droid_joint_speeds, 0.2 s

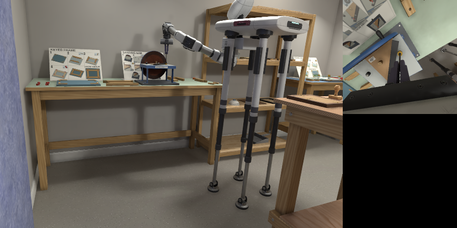R joints -69 110 74 74 74 110 25, 727 267 1089, 0 -1 -100, -59 -81 0, 4. Torso joints 567. Base. Camera -1113 1621 1111, 76 -60 -25, -61 -79 5

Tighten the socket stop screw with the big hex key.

[-0.01, 0.02, 0.05, 0.00, -0.03, -0.05, 1.10, 1.00, 0.007, 0.000, 0.000, 0.00]
